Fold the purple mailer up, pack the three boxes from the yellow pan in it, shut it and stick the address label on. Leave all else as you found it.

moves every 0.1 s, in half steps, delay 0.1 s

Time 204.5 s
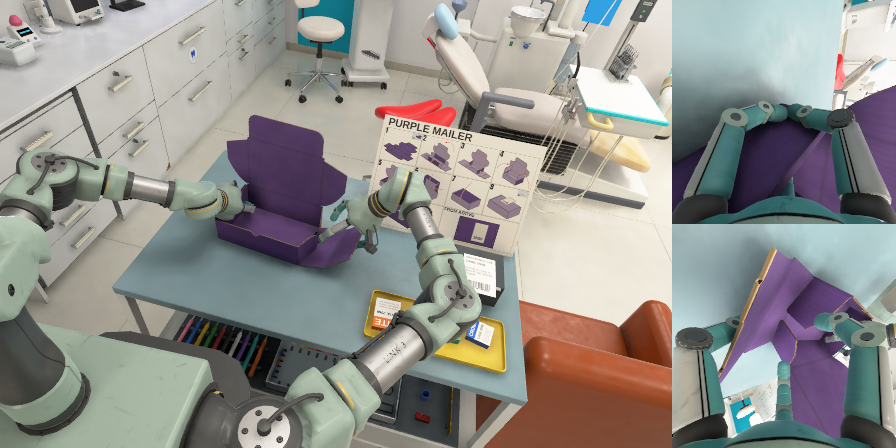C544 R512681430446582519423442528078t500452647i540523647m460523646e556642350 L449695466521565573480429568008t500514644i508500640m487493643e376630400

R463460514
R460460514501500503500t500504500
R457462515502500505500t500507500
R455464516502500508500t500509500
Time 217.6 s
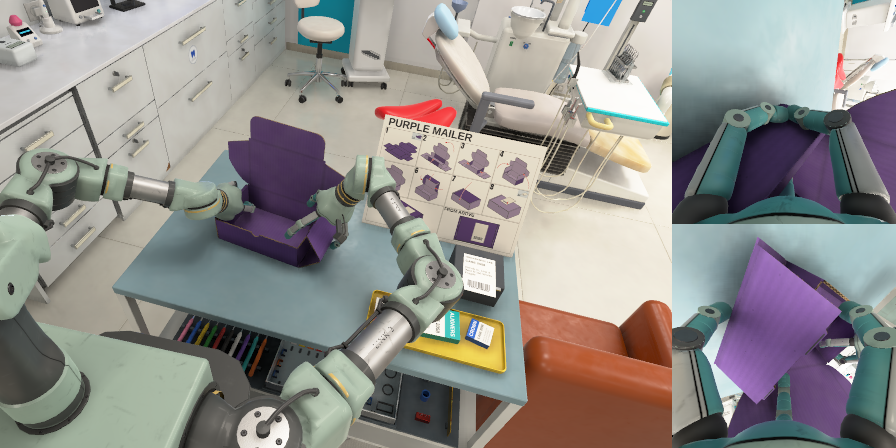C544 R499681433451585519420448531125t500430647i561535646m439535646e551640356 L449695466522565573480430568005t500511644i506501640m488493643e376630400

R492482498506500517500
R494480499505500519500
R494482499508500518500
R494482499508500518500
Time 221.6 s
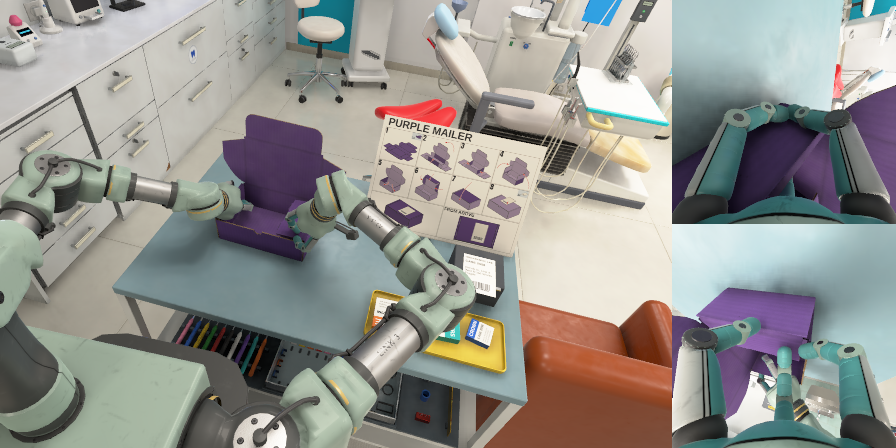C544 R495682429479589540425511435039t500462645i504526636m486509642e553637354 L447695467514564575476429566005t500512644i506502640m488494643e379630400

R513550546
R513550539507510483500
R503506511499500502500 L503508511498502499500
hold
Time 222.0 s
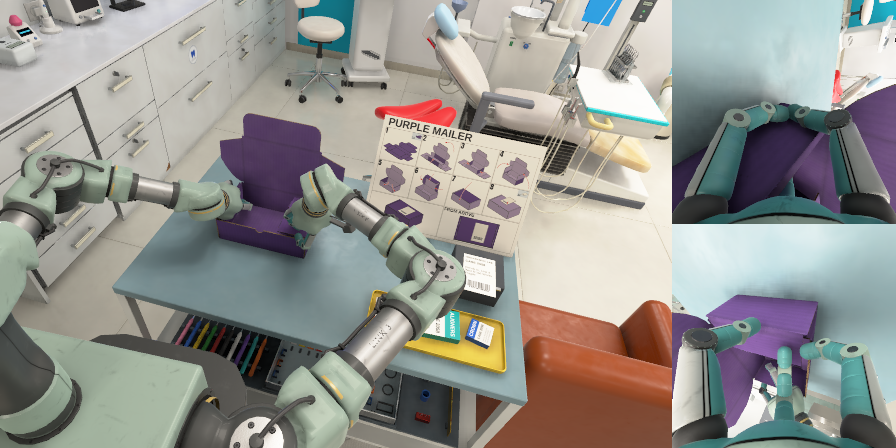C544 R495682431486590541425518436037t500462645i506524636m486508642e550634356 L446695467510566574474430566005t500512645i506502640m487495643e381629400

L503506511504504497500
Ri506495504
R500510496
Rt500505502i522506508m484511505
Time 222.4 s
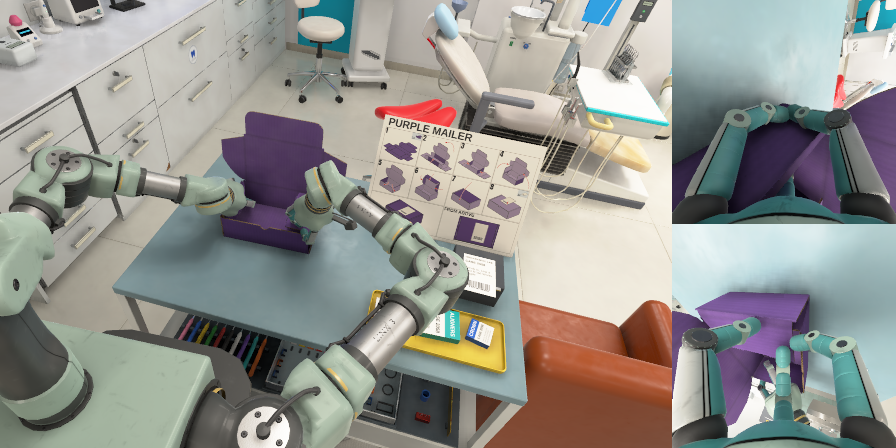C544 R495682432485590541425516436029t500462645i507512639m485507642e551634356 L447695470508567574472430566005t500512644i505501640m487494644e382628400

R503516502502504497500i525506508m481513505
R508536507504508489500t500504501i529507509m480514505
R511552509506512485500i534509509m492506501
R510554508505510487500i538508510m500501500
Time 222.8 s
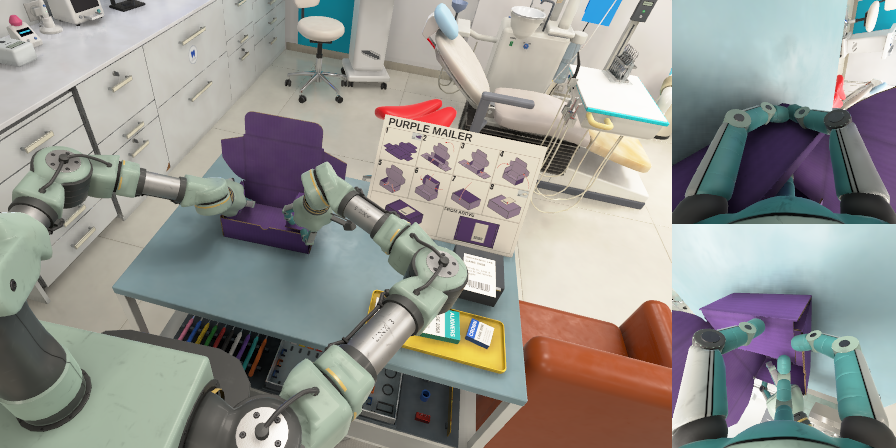C544 R496681433490589544424522439042t500467647i507515638m467519647e550633357 L447695469508567574472430566005t500512644i505501640m487494644e382628400

R510554508i543508510m503498500
Ri546509511m505498500
Ri550510511m505498500
Ri554512511m505498500
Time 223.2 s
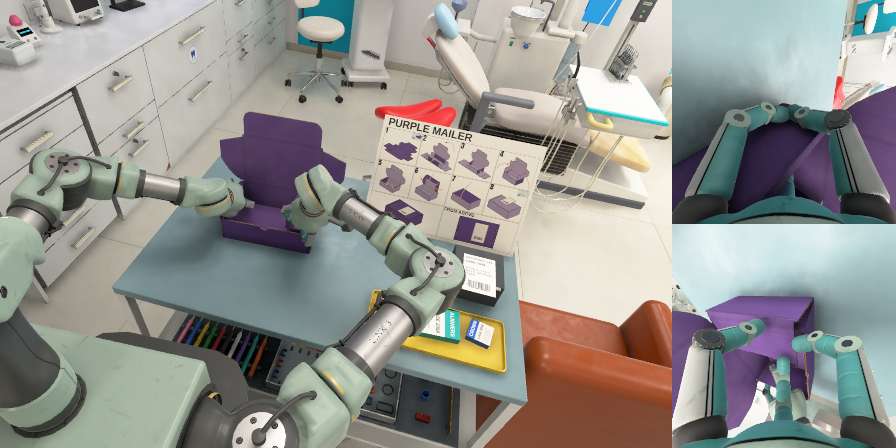C544 R496681433491589545423523440042t500467647i509514637m468518647e550633357 L446695469507567574472430566005t500512644i505501640m487494644e383629400

R510552506494504494500i553510510m506498500 L498510499
R510544510482502488500i554510509 L498512499
R511536513470500483500i556510508m506498500 L498516499
R511528513462500479500i556509507 L498520499
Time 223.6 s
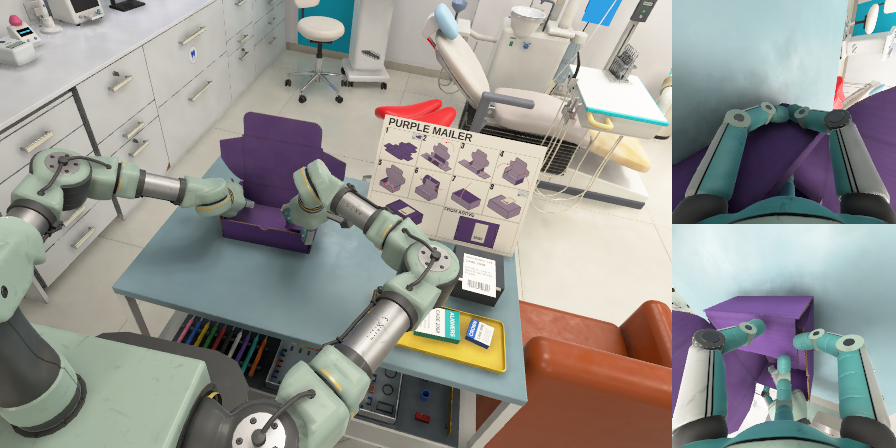C544 R495681434494593537425521437042t500467647i514516638m472517647e545630361 L446695469507567574472430566005t500512644i505501640m487494644e383629400

R510520510461500480500i555507506 L498522499
R512512507461500480500i553508505 L497524501
R511506504461498480500i549506502m499500500 L497528501
R506498506462498481500i532509501m498500500 L497530501
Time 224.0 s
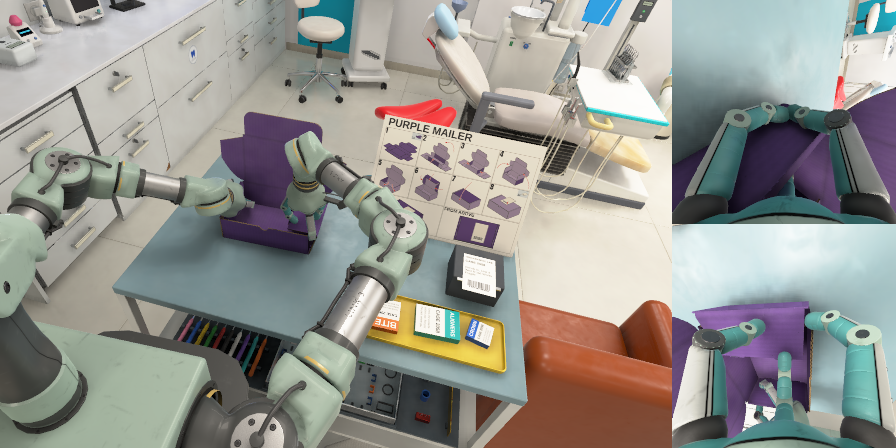C544 R496681435505599513427512432069t500468646i561520646m473516647e531623369 L447695469508567574472430566005t500512644i505502640m487494643e382628400

R501486507466498483500i481496502 L497532501
R497488505i468495502
R496492503490500494500i469494500 L496532500
Ri481498499m499500500
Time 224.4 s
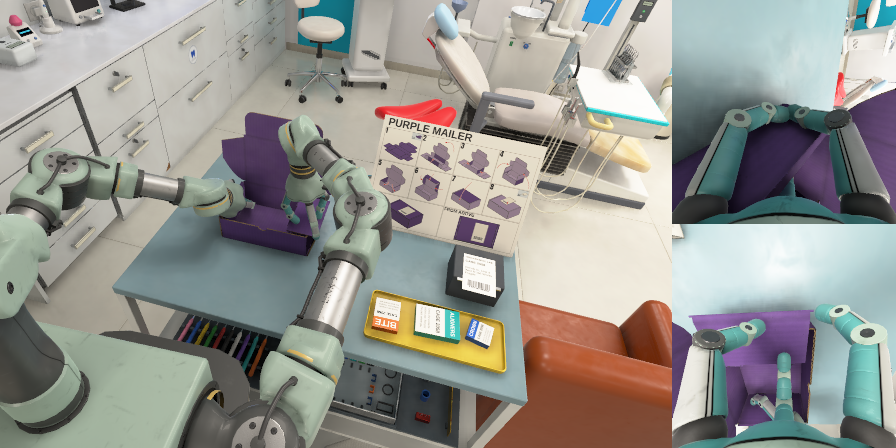C544 R496679436512599497429507430055t500467647i539517647m473515646e520619374 L447695469510567574473431567005t500512644i505502639m487495643e381629400

Ri490500499m498501500
hold
hold
Ri499500500m498501500
Rm497501500
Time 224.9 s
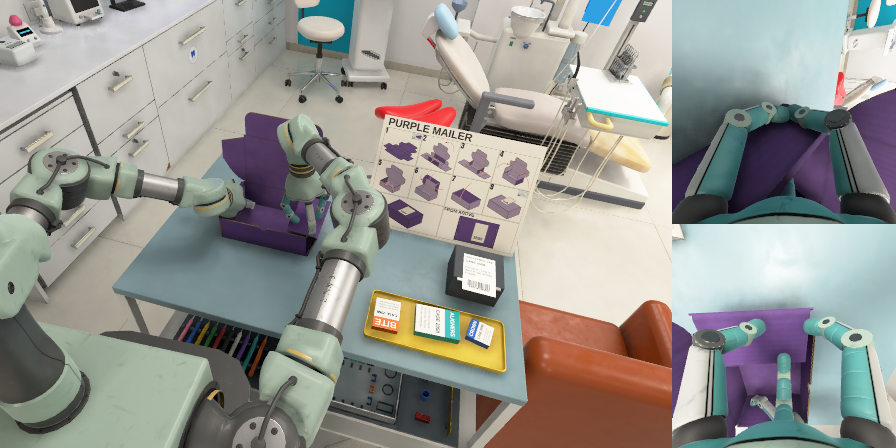C544 R496679436512599497429507430050t500467647i529517646m472516646e519619374 L447695469510567574473431567005t500512644i505502639m487495643e381629400

R500500500
Rm498501501
hold
R498500499m499501501
hold
Rt500498500i501501500m497502501
R505500503501496503500t500489500i509505500m489507500
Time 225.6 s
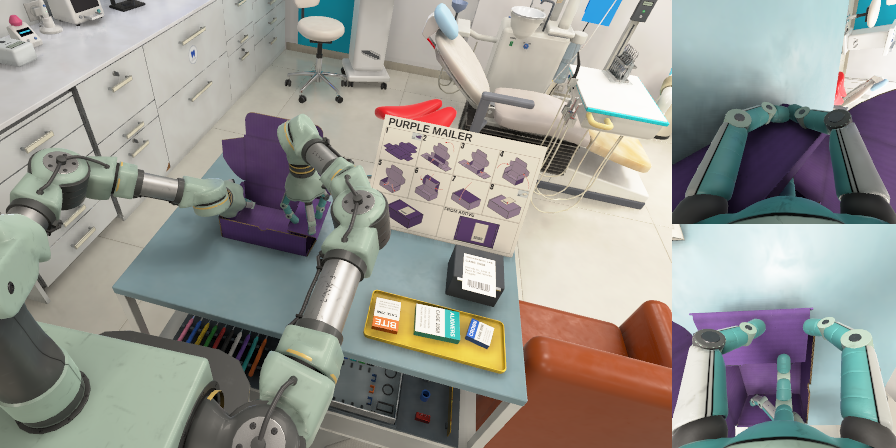C544 R496679436512599497429507430051t500467647i529517646m471517647e519618374 L447695469510567574473431567005t500512644i505502639m487495643e381629400

R514502508502494505500t500481500i516509500m479513499
R519502511502492505500t500483500i515509500m477514498
R516502511500494504500m480511498
R512502511499494502500
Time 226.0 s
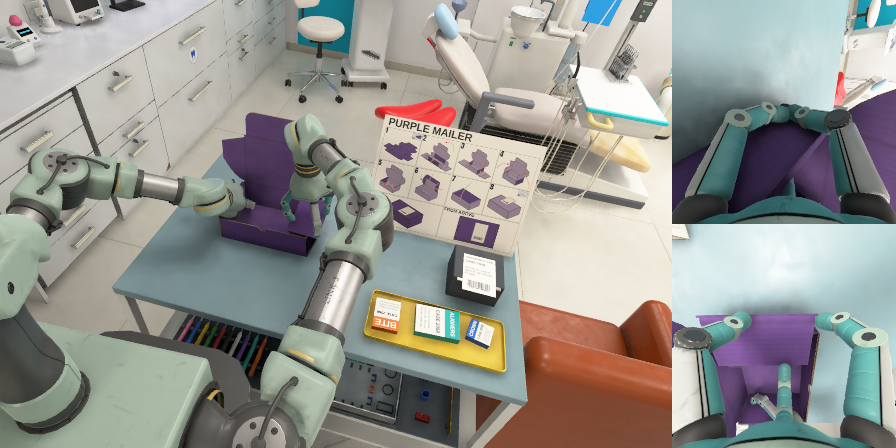C544 R499679437509600498431505428092t500448647i544526647m450530645e521619373 L447695469510567574473430567005t500512644i505502639m487495643e381629400

R509500509m495502500
R507500508m505497501
R508498507500498500500m509495501
R508500507m509495501
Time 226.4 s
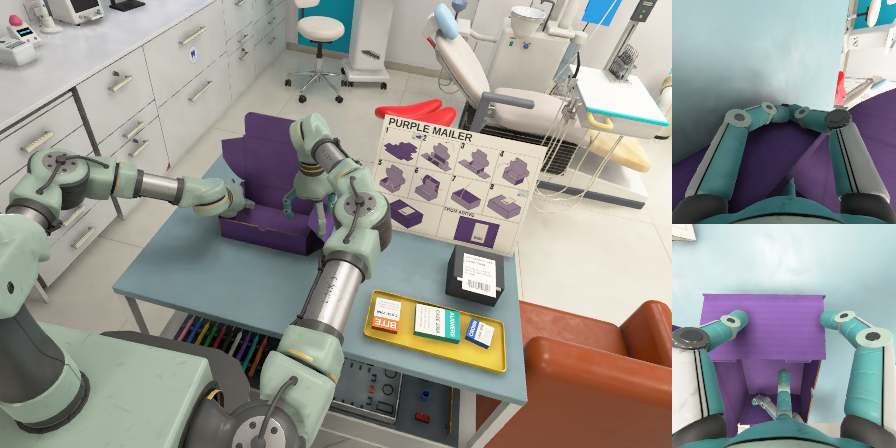C544 R501679439509600498432504426094t500447647i546527646m449530646e520620374 L447695469511567574473431567005t500512644i505502639m487495643e381629400

R508500507
R507500508500498500500
R507498508
R507498508
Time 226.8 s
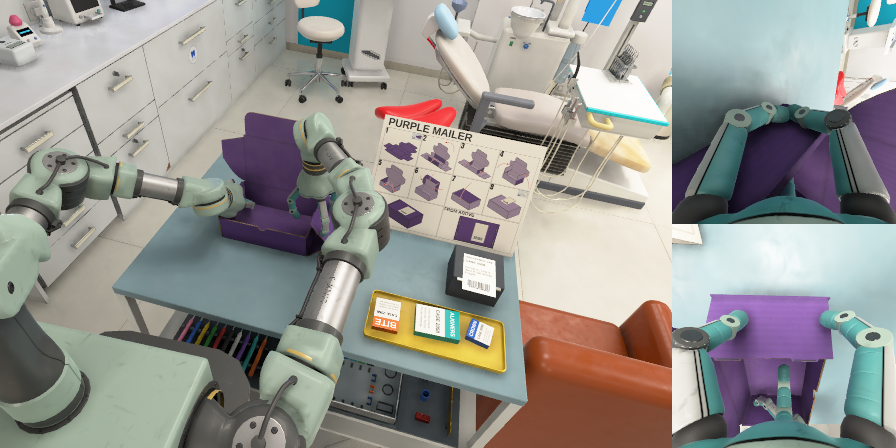C544 R503679440509600498434504425090t500447647i546527646m454527646e519620374 L447695469511567574473431567005t500512644i505502639m487495643e381629400

R508500507500498500500
R506502506502500505500
R504506505504500514500
R503510504505502524500
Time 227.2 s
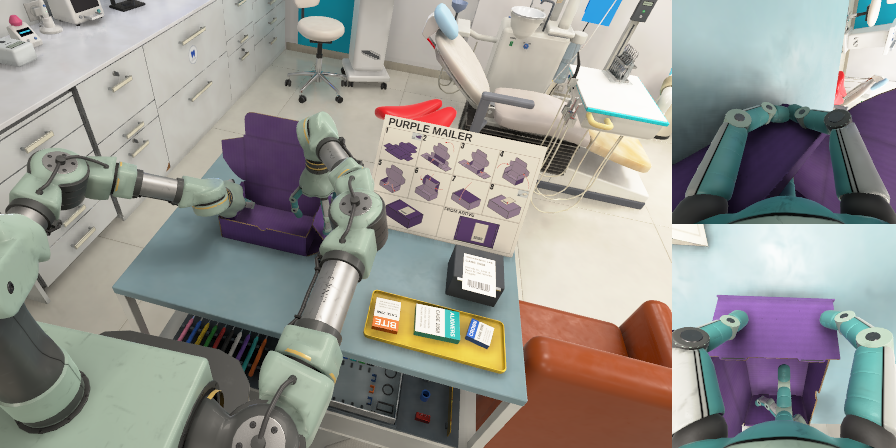C544 R504679441505600499434503425090t500447647i546527646m454527646e519621374 L447695469511567574473431567005t500512644i505502639m487495643e381629400

R503516504507502529500
R501518503508504534500
R499518502509504537500t500498500
R495518502508504534500t500502500i495497500m505497500
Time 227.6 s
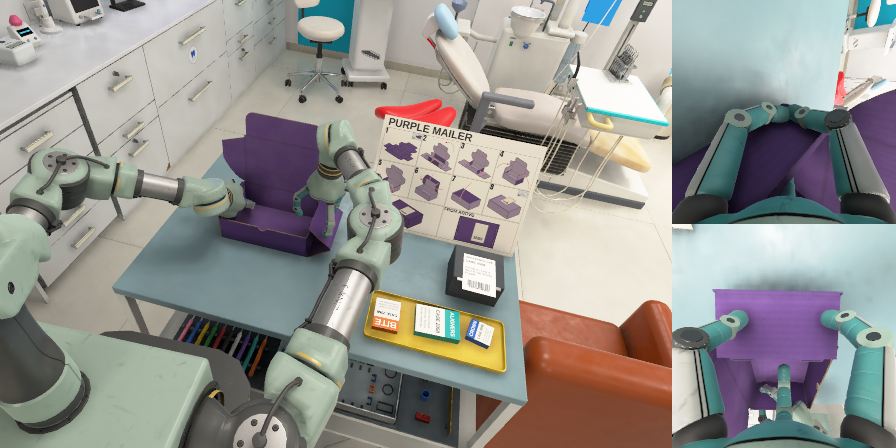C544 R504682442485599504433493426091t500447647i547527646m454527646e528626371 L447695469511567574473431567005t500512644i505502639m487495643e381629400

R488514505506502526500t500506500i490494500m510494500
R479512509503500515500t500501500i498500500m499500500
R470516513502500508500t500499500i497501501
R463520516501500503500
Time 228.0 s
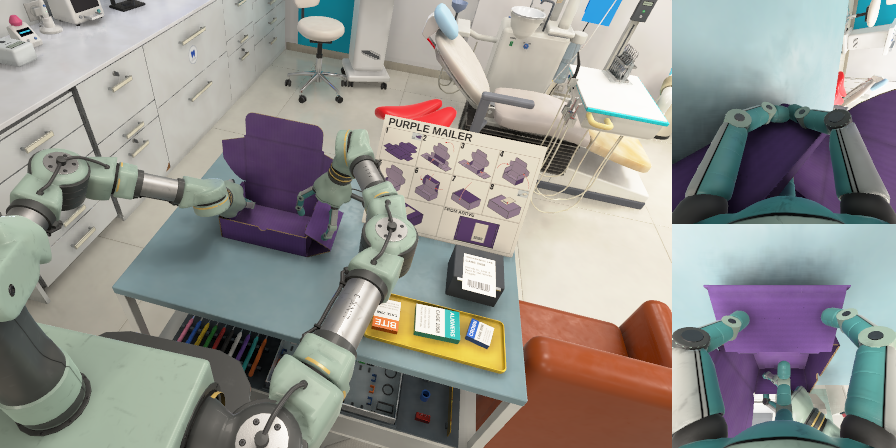C544 R503683442474596507433487427090t500448646i551526646m457525647e530629370 L447695469510567574473430567005t500512644i505502639m487495643e381629400

R461522517500498500500t500499500i493501501
R463524514499498497500i490500502m499501500
Ri487499502
R473526508t500500501i484498502
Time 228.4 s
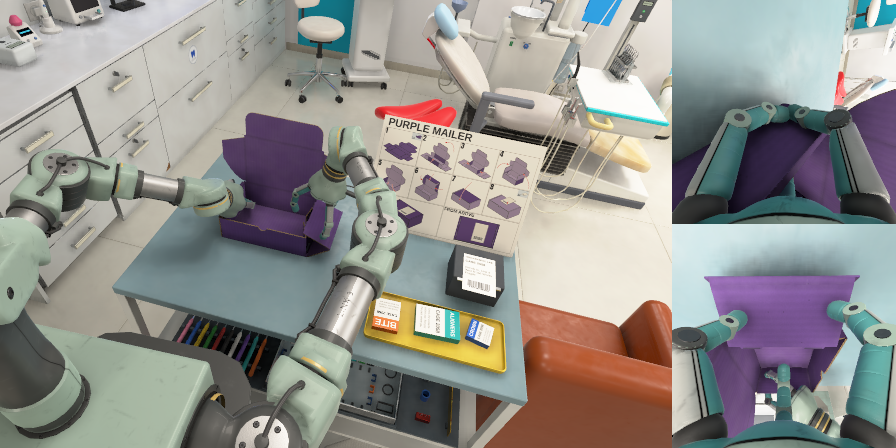C544 R500682444478597506432489428098t500446646i558525645m454526646e526628372 L447695469510567574473430567005t500512644i505502639m487495643e381629400

Ri481499502
Rt500501501i478499502
Ri476499502
Rt500502501i474499502
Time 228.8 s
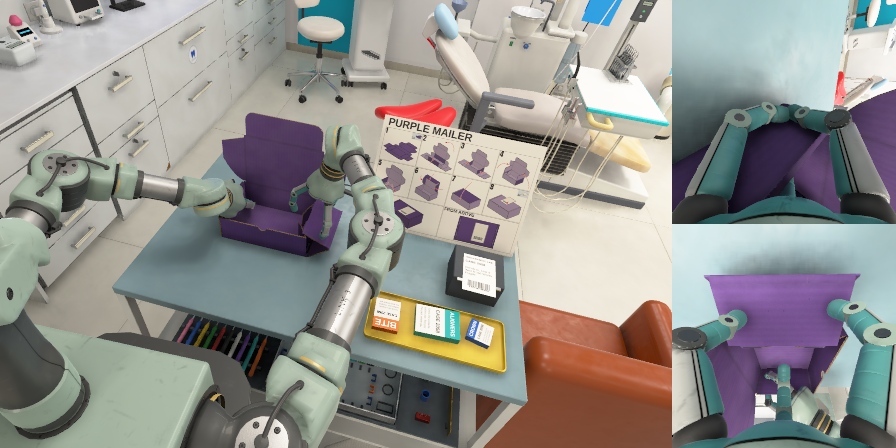C544 R500682444478597506432489428098t500446646i558525645m454526646e525628373 L447695469510567574473430567005t500512644i505502639m487495643e381630400

R486518501502498513500i472499501
R495506497505498519500t500502502i470498501
R507496492508500527500i468498500
R515488490510502531500t500503501i470500500
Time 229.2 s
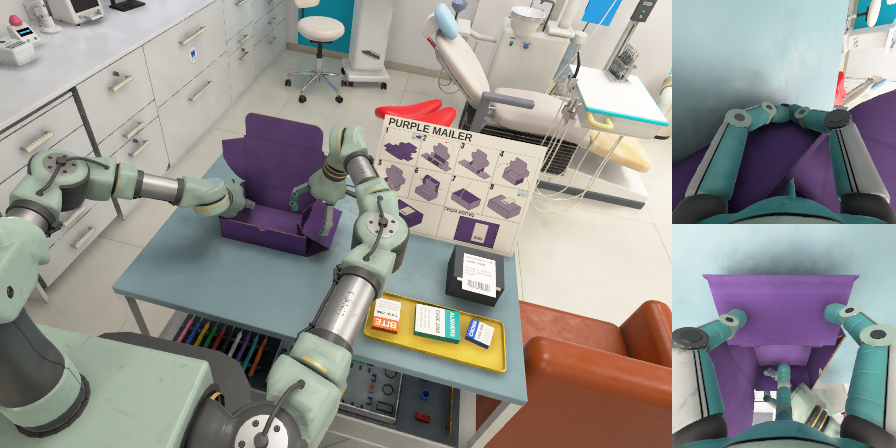C544 R501681443471595507434485427089t500447648i545526647m454526646e530629371 L447695469511567574473431567005t500512644i505502639m487495643e381629400

R519488490513504535500i477501499
R523486492514504537500t500501499i496501500
R525490491514502540500t500500499i506502501
R524490493513502542500t500499499i512502501
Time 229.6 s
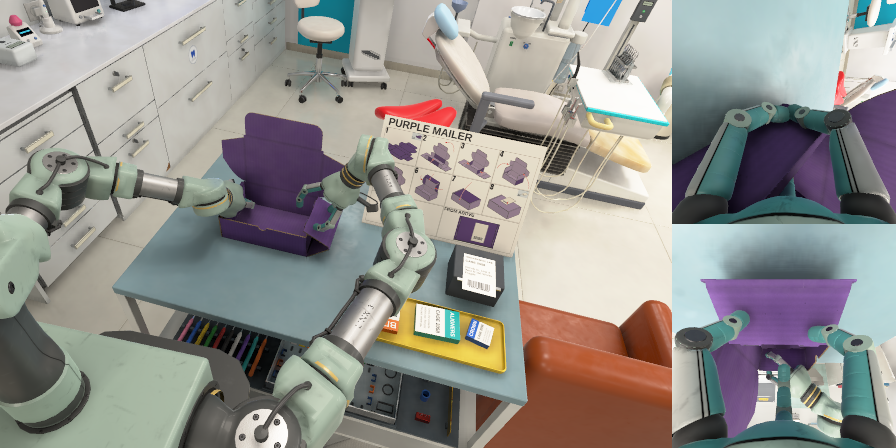C544 R504679442451586515437476426079t500448647i527527646m454526646e541634364 L447695469511567574473431567005t500512644i505502639m487495643e381629400

R530494492513502542500i513503500
R534498492514504540500i513503500
R540506490513504535500i512502500
R541514488512504527500i509502500
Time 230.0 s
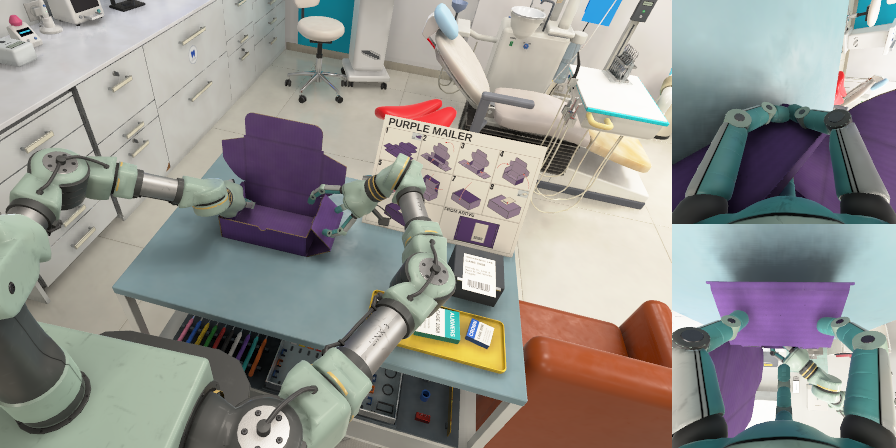C544 R510678440432569523442468425089t500447647i542529647m454526646e549642357 L447695469511567574473431567005t500512644i505502639m487495643e381629400

R538522489510504519500i505498500
R535528490508506514500i502497500
R527532492505504512500i500497500
R519534495505502512500
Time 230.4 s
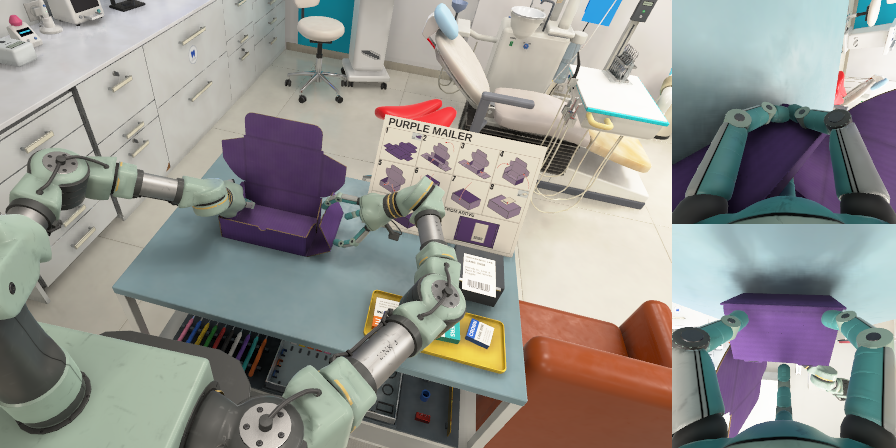C544 R517682439425560528444466425091t500447647i547527647m454526646e553649352 L447695469511567574473431567005t500512644i505502639m487495643e381629400

R509536496506500515500
R503536499506500517500
R500528500504500514500
hold
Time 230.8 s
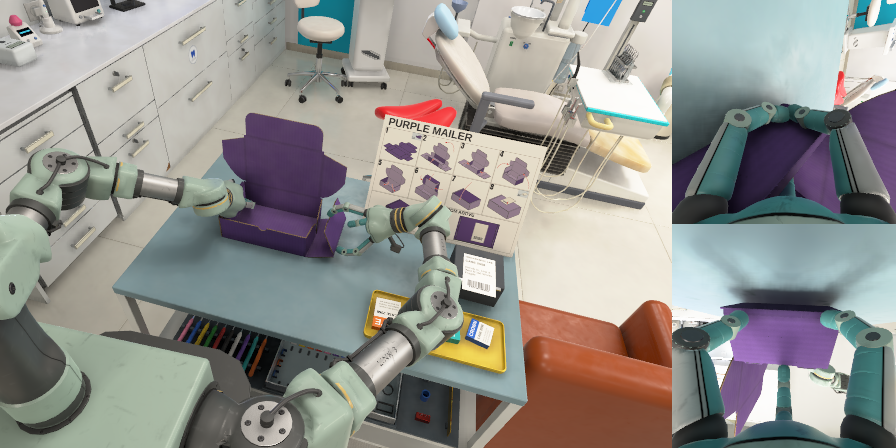C544 R519688438420552530447463424091t500447647i547527646m453527646e552654351 L447695469511567574473431567005t500512644i505502639m487495643e381629400

hold
Rm502499500
Ri499500500
hold
Ri498500500
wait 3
Rm502500501
Ri497500501
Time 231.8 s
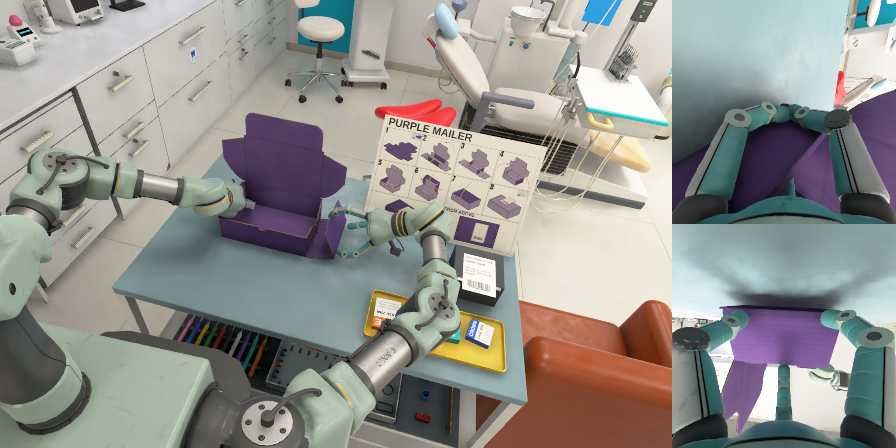C544 R519689438420551530448463423091t500447647i547527646m454527646e552655352 L447695469511567574473431567005t500512644i505502639m487495643e381629400

hold
Ri497499501m502499500
hold
Rt500499500
R497496501i497500500
R503492499m501500500
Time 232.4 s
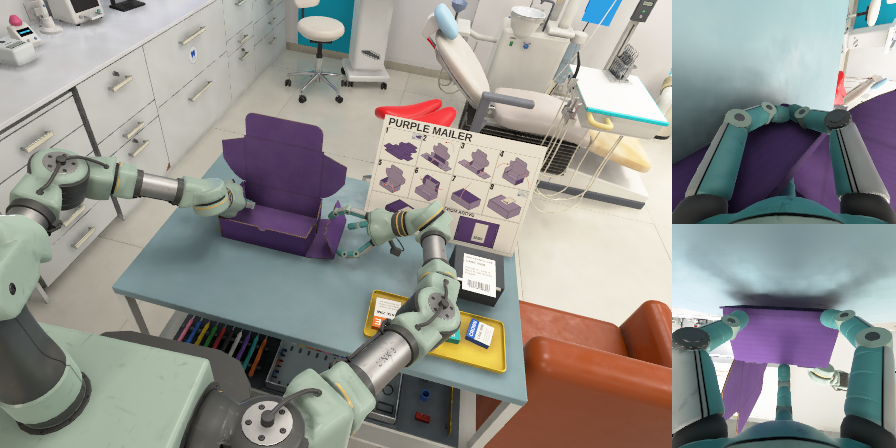C544 R519689438420551530448463423091t500447647i547527647m454527647e552655352 L447695469511567574473431567005t500512644i505502639m487495643e381629400

R505490498
R508490498i499500500
Ri502500500m500500499
hold
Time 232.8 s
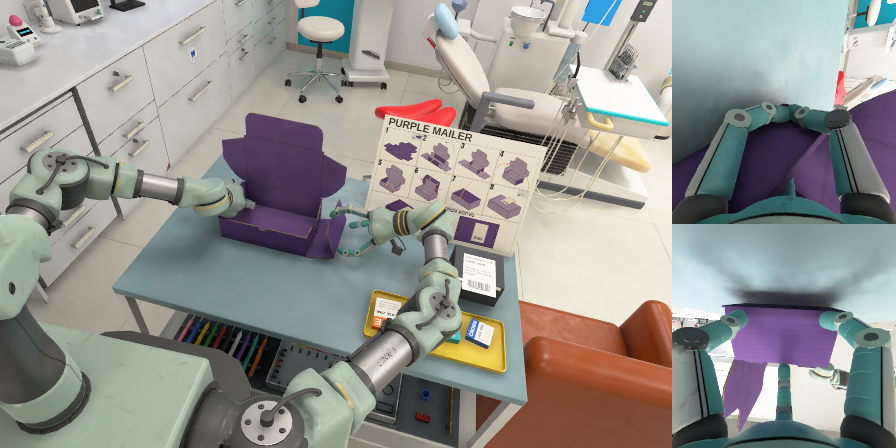C544 R520687438420551530448463423090t500447647i544527647m454527647e553654351 L447695469511567574473431567005t500512644i505502639m487495643e381629400

Rm499500500
hold
hold
hold
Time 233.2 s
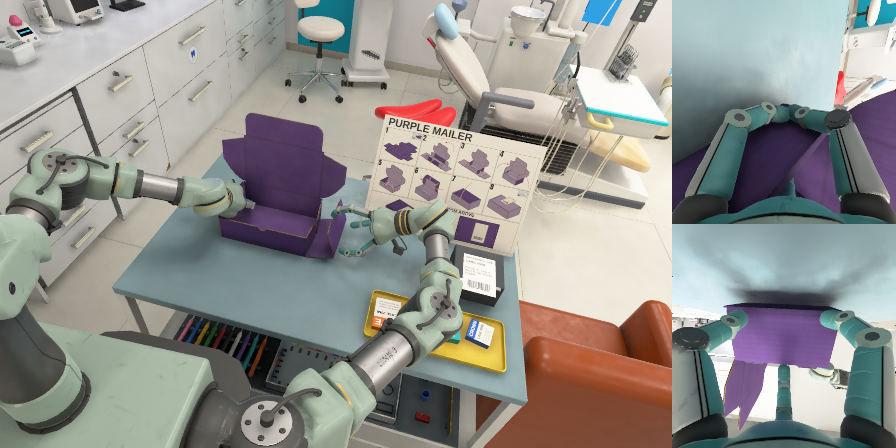C544 R521687438420551530447463424091t500447647i546527647m453527647e553654351 L447695469511567574473431567005t500512644i505502639m487495643e381629400

R509496496t500505500i496498500m504498500
R518496492
R524504490498500499500i496498500m500500499
R517514494497500498500t500505499i493496499m508495499
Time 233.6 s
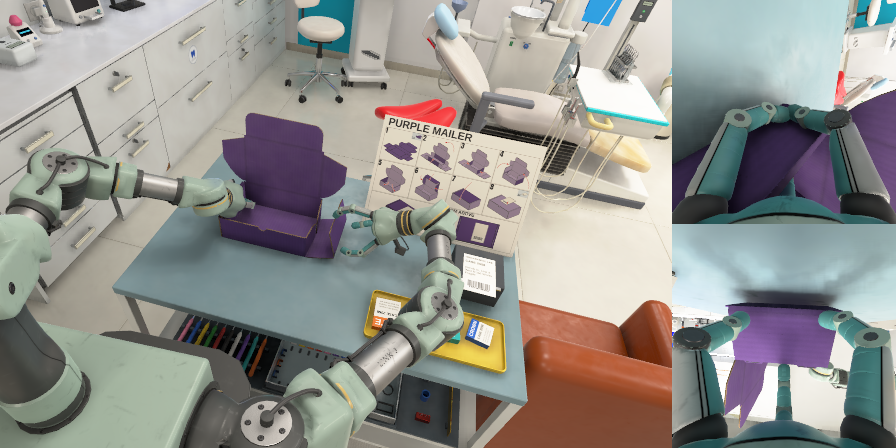C544 R523687437420551530447463424085t500451647i543525647m455526647e553653351 L447695469511567574473431567005t500512644i505502639m487495643e381629400

R510520499495498497500t500513498i483490497m518489497
R502520501495498497500t500511498m518490498
R497520501495498497500t500496501i505503501m497502501
R498524499m491506502
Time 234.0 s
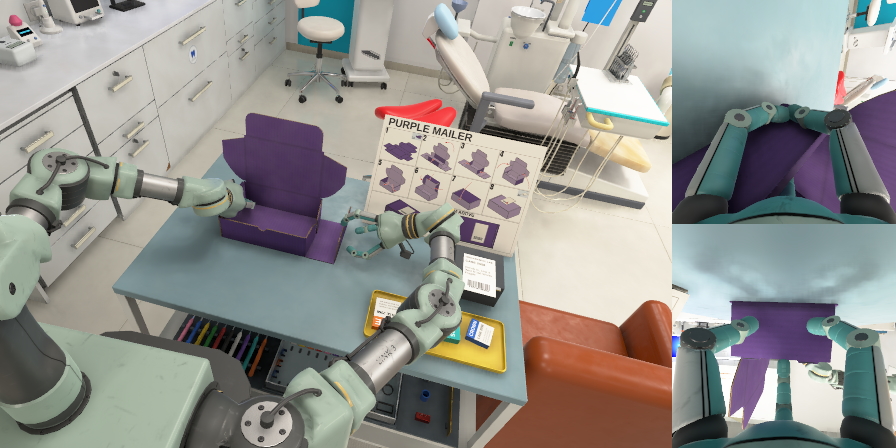C544 R525689436420553528448461424058t500462645i529517645m466520645e551653353 L447695469511567574474431567005t500512644i505502639m487495643e381629400

Rm492505501
R497512501497500496500t500497500
R497504501i502501500
Rm504498501
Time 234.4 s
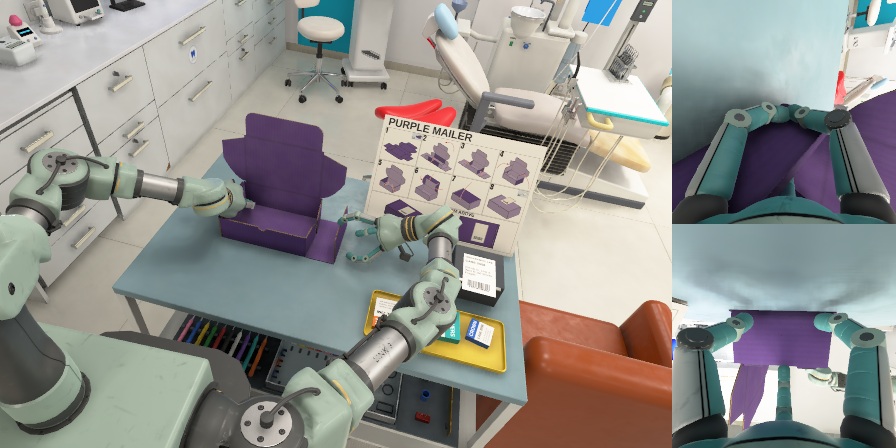C544 R525692436420554527448461424084t500452647i541524647m452528646e550653354 L447695469511567574474431567005t500512644i505502639m487495643e381629400

Rm506497501
Rm507496500
Rt500494500i506503500m502498500
R494498499499500497500t500486500i513507500m494503500
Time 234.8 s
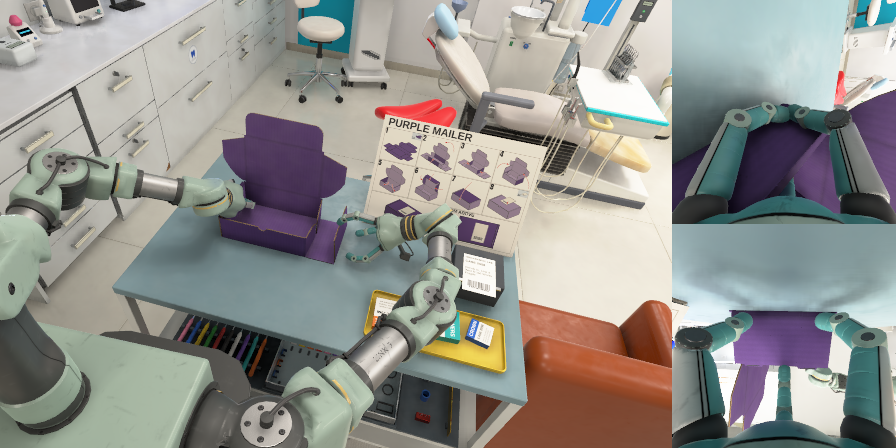C544 R525692436420554527447461425086t500451647i542525647m453528647e550653354 L447695469511567574474431567005t500512644i505502639m487495643e381629400

R491492500498500495500t500480500i518510500m485508500
R488486500498500495500t500484500m484509500
R487482502498500495500m488507499
R487484502498500495500m498501499
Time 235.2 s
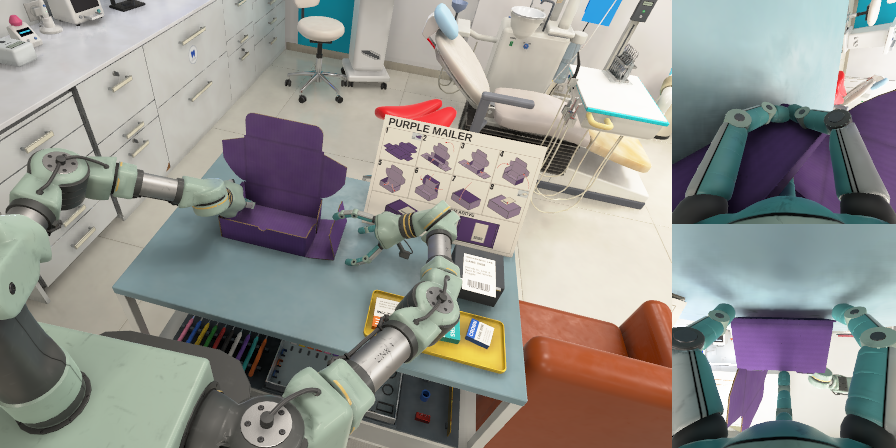C544 R524691436422557527446462425125t500431647i559534647m437537647e552652353 L447695469511567574474431567005t500512644i505502639m487495643e381629400

R490484501497498494500m502499500
R493484501498498492500m503498500
R493484501498498492500
R493486501498498492500
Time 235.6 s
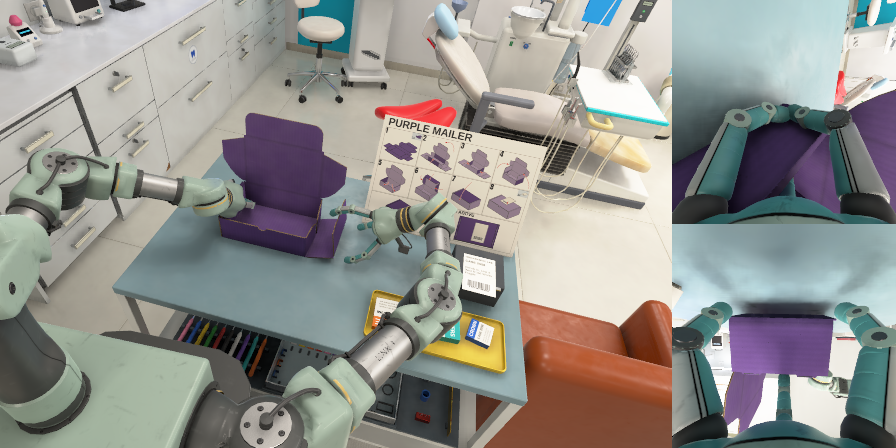C544 R523688437424560525445463425124t500430647i560534647m439535647e552650353 L447695469511567574474431567005t500512644i505502639m487495643e381629400

R493486501497498494500
R495488502497500494500
R495492502498500495500
R495494502498500495500
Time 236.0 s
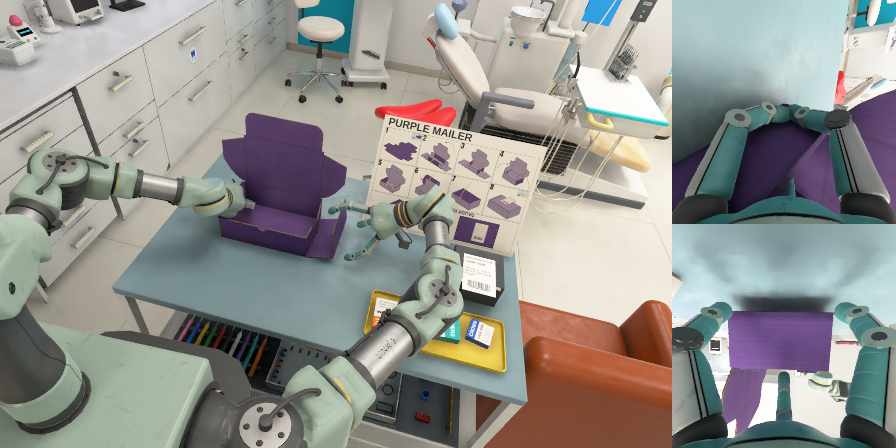C544 R522686437427564524444464425124t500430647i560534647m439535647e552648354 L447695469511567574474431567005t500512644i505502639m487495643e381629400

R495494502498500495500
R495494502498500495500
R496496500498500495500
hold
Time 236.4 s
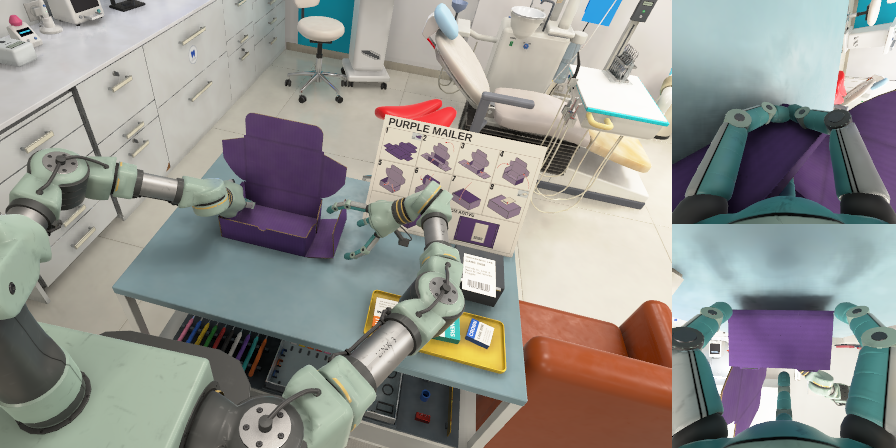C544 R522685437429566523443465425124t500430647i560534647m439535647e552646354 L447695469511567574474431567005t500512644i505502639m487495643e381629400

hold
R497498501
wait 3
R486512504
R477526508497498501500
